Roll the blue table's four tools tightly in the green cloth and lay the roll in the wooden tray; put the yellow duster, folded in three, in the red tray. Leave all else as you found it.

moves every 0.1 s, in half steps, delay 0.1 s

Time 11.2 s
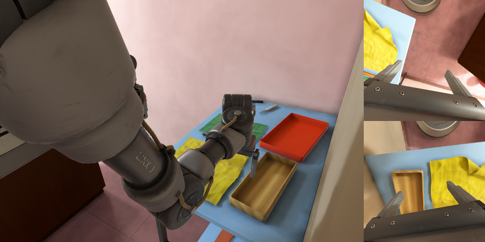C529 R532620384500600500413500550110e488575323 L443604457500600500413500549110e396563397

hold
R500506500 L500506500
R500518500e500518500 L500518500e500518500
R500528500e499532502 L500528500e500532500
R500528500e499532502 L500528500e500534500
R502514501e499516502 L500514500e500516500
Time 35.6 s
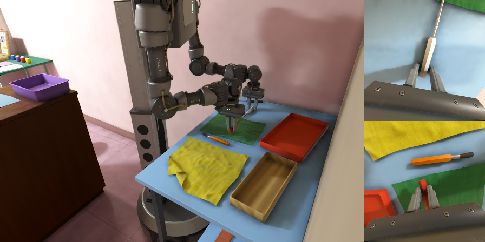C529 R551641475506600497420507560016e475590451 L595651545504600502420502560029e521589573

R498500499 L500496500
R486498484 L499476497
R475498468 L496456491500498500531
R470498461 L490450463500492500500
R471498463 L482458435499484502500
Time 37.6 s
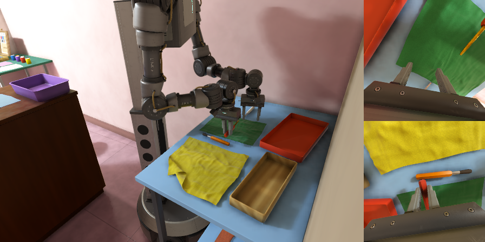C529 R544640467506600497420507560016e467589450 L580643502500600500404500527060e527585555

hold
L500500500
hold
hold
L507498530500506500485
L518494563500512500500
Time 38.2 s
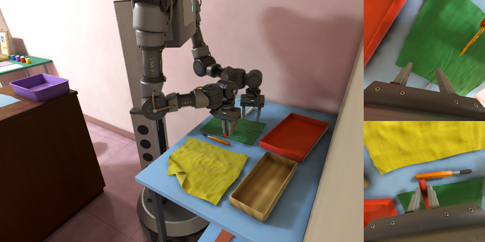C529 R544640467506600497420507560016e467589450 L579643502500600500404500527060e527585555

L524492590500522500500
L529492605500532500500
L532492612500536500500
L529492605500534500500
L524494587500528500500
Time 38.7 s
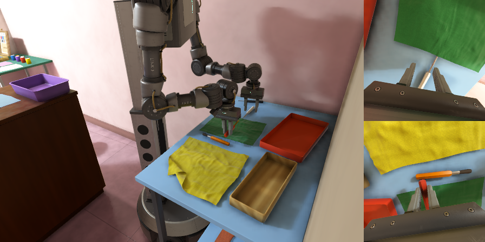C529 R544640467506600497420507560016e467589450 L586641525500600500412500548045e524588569

L517496564500520500500
L509498536502512501500
hold
L502500501501500498500
hold
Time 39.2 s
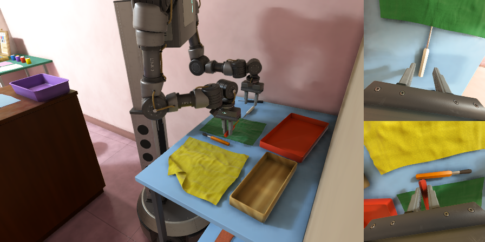C529 R544640467506600497420507560016e467589450 L590640540500600500421500562045e522589574

hold
L501514498500500500486
L501528498
L499538497
L498538499500498500500
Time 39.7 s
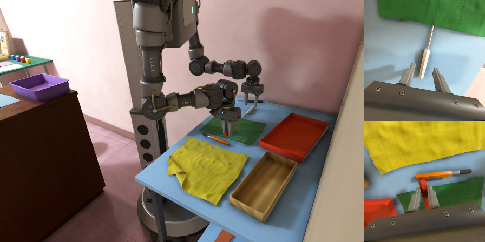C529 R544640467506600497420507560016e467589450 L590643539500600500421500561040e521589573

L498534499
L500526500
L500516500
hold
hold
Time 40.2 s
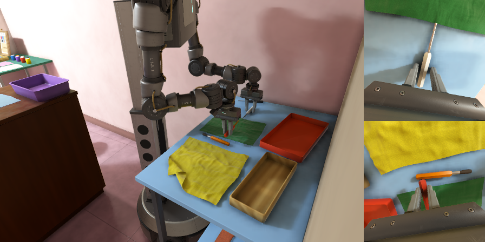C529 R544640467506600497420507560016e467589450 L590651539500600500421500561031e520589570

L500498500500500500470
hold
hold
hold
hold
hold
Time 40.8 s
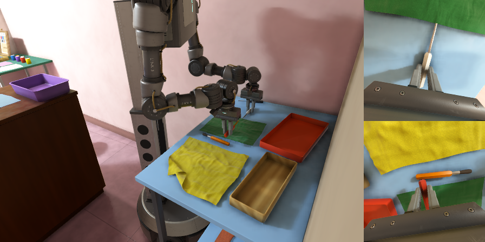C529 R544640467506600497420507560016e467589450 L590651539500600500421500561016e520589570

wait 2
L498468496
L490440487
L471442463
L452462440500498500500e491502506
L442484427500496500500
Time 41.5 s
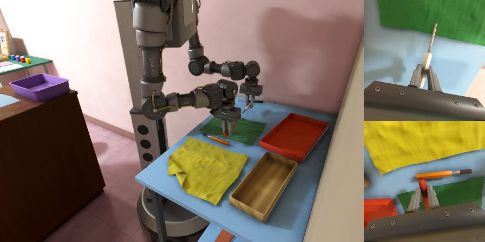C529 R544640467506600496420507560016e467589450 L586641534501600500420500561016e521589574

L438500422499496502500
L435508418499496502500
L438510422
L446508431
L458504446
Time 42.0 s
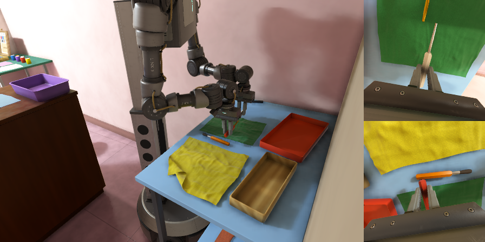C529 R544640467506600497420507560016e467589450 L568642512500600500419500558016e518589570

L475502468
L491502488500498500500
hold
hold
hold
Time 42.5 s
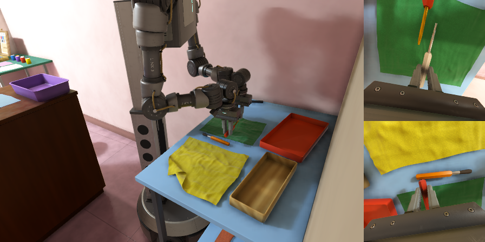C529 R544640467506600497420507560016e467589450 L565642507500600500418500557016e518589568

hold
L508506491
L515516483
L516526482
L513532487
L504528493
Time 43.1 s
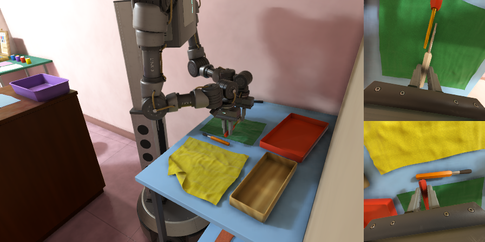C529 R544640467506600497420507560016e467589450 L568647504500600500418500557016e519588562

L501524498500500500510
L500514500500500500508
hold
hold
hold
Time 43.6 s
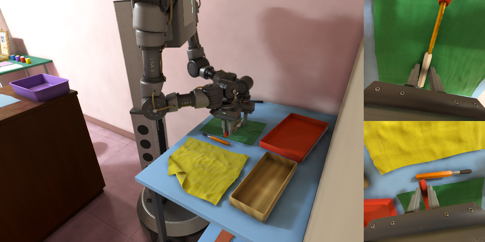C529 R544640467506600497420507560016e467589450 L569651504500600500418500558024e519588561

hold
hold
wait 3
Le498498492
hold
Le499496483
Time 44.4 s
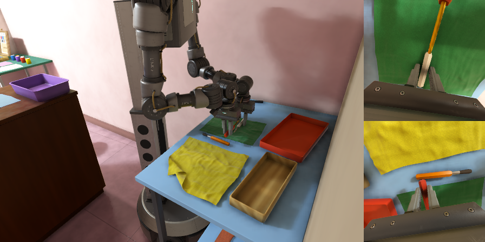C529 R544640467506600497420507560016e467589450 L568651504500600500418500557024e519587561

L499500502500500500512e501496479
L502480504500502500500e510498495
R500500500501500498500 L506452506500506500500e530502523
R503500511 L511444516498530496500e530504542
R508502526 L515458528496566495500e508506547
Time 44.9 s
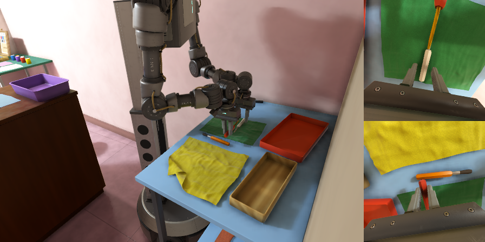C529 R544641468506600497420507560016e467589450 L569643505501600499424501565036e523587563

R513502541499498502500 L522472537494592494500
R515504549499496502500 L524484541493600496500
R514504553501496503500 L526492542491600495500
R514506553501496503500 L526498542490598494500
R512518542500496507500 L523500542491598492500
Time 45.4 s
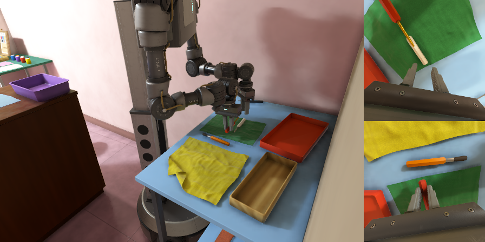C529 R548642479505600496419506558016e473590450 L575639515502600491492509599036e517589568

R507534523499498513500 L524502545492598490500
R504540509500500512500 L524500545495598490500
R501534503499500506510 L525500543496598488500
R498522499499500502508 L524500545499600490500
R498508499 L523500547504598493500
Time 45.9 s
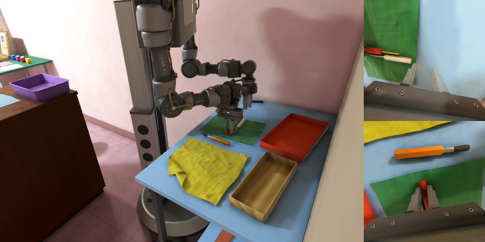C529 R549650484497600495418500557017e482590453 L582639528498599485580511559036e510588561

L523498550509598494500
L524500552511600493500
L525500551515598495500
R500500500500500500520 L525500551518596494500
R499482497500498496500 L527500552522596495500
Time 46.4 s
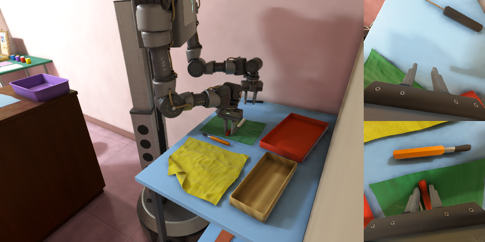C529 R549650484497600495418500557024e481590453 L589639541495600500597505475036e519588565

R499454494502494489500 L529500553525596497500
R494444487503468488500 L530498551528594501500
R487454475500434488500 L530498551528594503500
R481472462497412493500 L531498552528594508500e541492551
R478486456496404502500 L533498549529594511500
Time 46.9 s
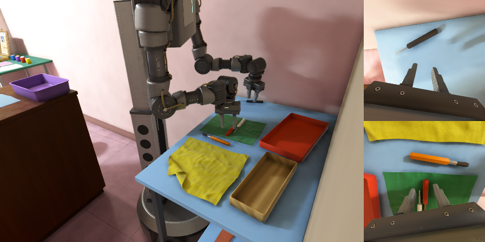C529 R547640480507600497404508528044e474590452 L596639554504597523550518415036e528587576

R477494453495402509500 L533500549528594512500
R476498455496404510500 L534500547524590510500
R476500455498404508500 L526500535517568510500
R475500457499408506500 L510498513507530511500
R482500465500432504500
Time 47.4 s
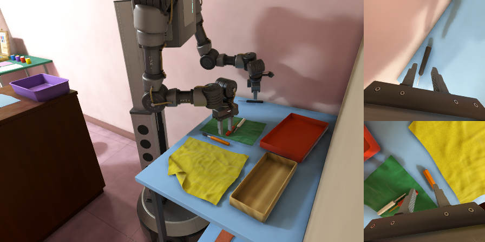C529 R540639467502600500422501437044e467588467 L604638565516592536478539411036e538584587

R492500483499468502500 L498500496500500504500
R499500497500492500500
hold
hold
hold
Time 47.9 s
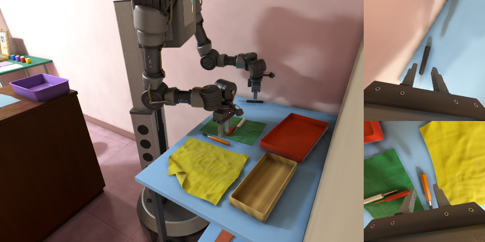C529 R539639465501600500432501426044e467587470 L603638564514592536477538411036e538584586

R499500497
R499504497500500500486 L500502500500500500494
R500516500 L502516508501500503500
R499532502 L504532517501500506500
R500542500499500502500 L505542519500502507500
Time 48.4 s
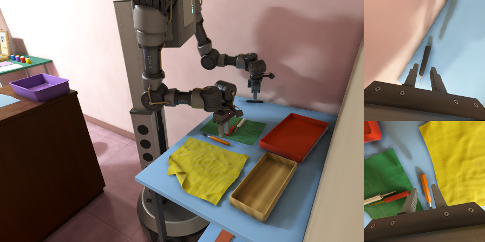C529 R539641464501600500432501426030e466588468 L603641566513592536476538411030e539584587

R500544500 L506542518500502507500
R498538499 L503538514
R498530499 L503530511
R498516499 L500518507
R499506502
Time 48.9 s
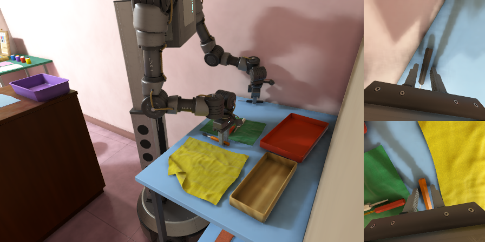C529 R539651464500600499432500426030e467589454 L604650569510593536474538411030e545580592

hold
R503500502502500501470 L501508503500500500470
hold
hold
L503504507
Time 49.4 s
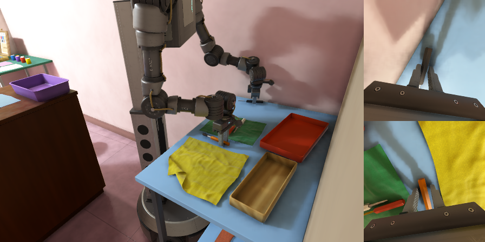C529 R539651464500600500432500426023e468589454 L604650569510593536474537411017e545580593

hold
hold
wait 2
L495476485498498496500
L489448465496492491500
L474440435488470488500
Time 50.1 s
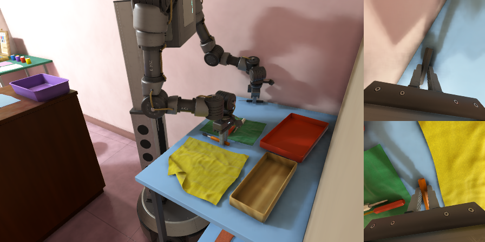C529 R539651464500600500432500426016e468589454 L604649569511593535475537411016e544581592

R500494500500502500500 L460452409479448489500
R503472499500508500500 L451474392472436492500
R505452503500522500500 L452494388470434496500
R507454507498554499500 L452504388469434500500
R514468508497584501500 L452504388471436501500
